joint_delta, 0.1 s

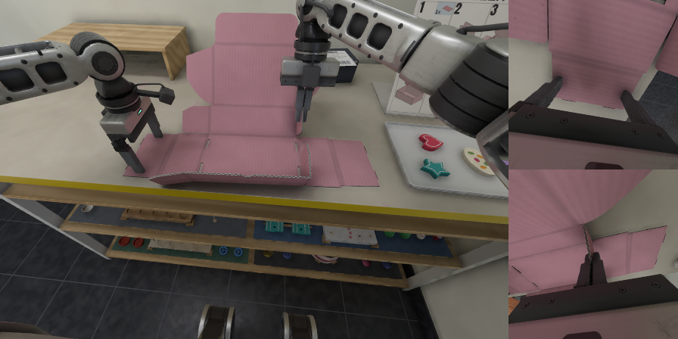R joints 89 6 -81 45 -89 106 -141, 536 -67 69, -22 -1 -98, 3 -100 0, 2. L joints 89 59 -94 101 89 -86 -46, 447 288 15, 0 0 -100, -100 -3 0, 108. Torso joints 343. Base. Head 5 50. Camera 115 6 362, 64 6 -76, 9 -100 0

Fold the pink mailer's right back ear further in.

R496548500613482465558498 L490501493501491513500500 B500500500 E501499
